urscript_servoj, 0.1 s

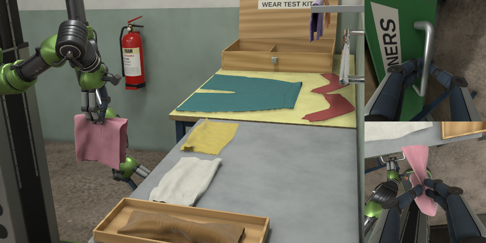R joints 8 -11 129 44 -113 106, 372 -190 1013, 0 0 -100, -8 -100 0, 1, tips 0 -12 145, 12 6 147, -12 6 147. L joints -46 1 55 -11 -48 52, 429 -1 697, 79 -1 -62, -62 0 -79, 0, tips 0 8 143, 12 -4 145, -12 -4 146. Torso joints 745. Base. Camera 974 -1205 1405, -31 89 -34, 95 32 -5
servoj([0.1384, -0.1939, 2.2498, 0.7711, -1.9685, 1.8578]) # right
rq_move(253) # right
set_thumb([0.000, -0.012, 0.145]) # right
set_index([0.012, 0.006, 0.147]) # right
set_middle([-0.012, 0.006, 0.147]) # right
servoj([-0.7985, 0.0152, 0.9673, -0.1988, -0.8408, 0.9139]) # left
rq_move(255) # left
set_thumb([0.000, 0.008, 0.143]) # left
set_index([0.012, -0.004, 0.145]) # left
set_middle([-0.012, -0.004, 0.146]) # left
set_torso([0.745])
set_base([0.000, 0.000, 0.0000])

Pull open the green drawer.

servoj([0.1387, -0.1965, 2.2517, 0.7708, -1.9673, 1.8567]) # right
rq_move(255) # right
set_thumb([0.000, 0.010, 0.133]) # right
set_index([0.012, -0.012, 0.138]) # right
set_middle([-0.012, -0.012, 0.138]) # right
servoj([-0.8280, -0.0161, 1.0105, -0.2013, -0.8591, 0.9423]) # left
set_thumb([0.000, -0.009, 0.134]) # left
set_index([0.012, 0.008, 0.139]) # left
set_middle([-0.012, 0.009, 0.139]) # left
